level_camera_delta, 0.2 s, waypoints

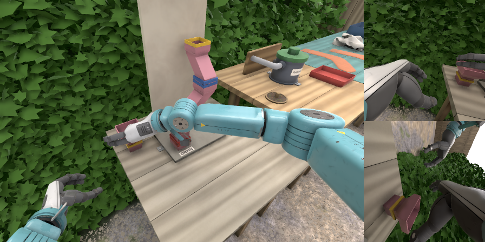R -163 407 431, -44 58 69, -84 1 -54, 96, tips 15 -36 107, 21 129 108, 4 130 109. L -261 456 265, 38 64 67, 87 1 -50, 57, tips 15 -11 125, 21 -83 126, 4 -83 126. Base. Head -20 40. Camera 524, 0 64 77, 100 0 0

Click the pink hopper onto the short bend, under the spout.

R492510511500500501500t500504504i500496503m500495504 L500500500t500501500i500500500 B500500500 E499500
